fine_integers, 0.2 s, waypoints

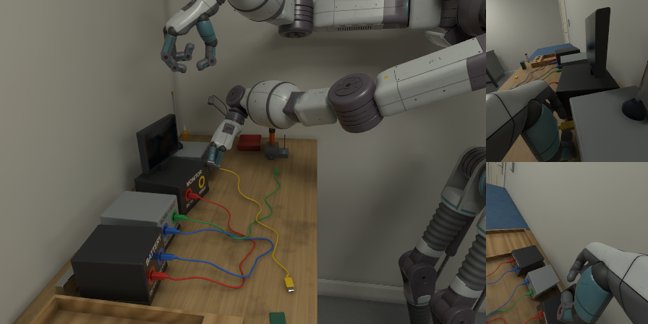R 803 -26 411, -1 0 -100, 97 24 -1, 11, tips 24 36 134, 26 80 135, 9 54 92. L 773 -239 50, 40 -1 -92, -17 -98 -7, 12, tips 24 -35 133, 26 -82 135, 9 -54 92. Base. Camera 798 870 594, -11 -90 -43, -99 14 -3
80342,-2578,41110,-19252,-24692,150,1087,2440,3564,13372,2593,7989,13534,888,5392,9239,77347,-23863,4979,-30317,2886,-6251,1239,2396,-3524,13332,2574,-8169,13505,861,-5438,9232,0,0,0

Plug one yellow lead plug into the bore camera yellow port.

80351,-2570,41068,-19249,-24690,155,1091,2430,3590,13361,2567,8036,13580,889,5411,9212,76687,-23557,5574,-30357,2960,-6170,1175,2379,-3518,13309,2570,-8109,13435,800,-5465,9221,13,-2,0
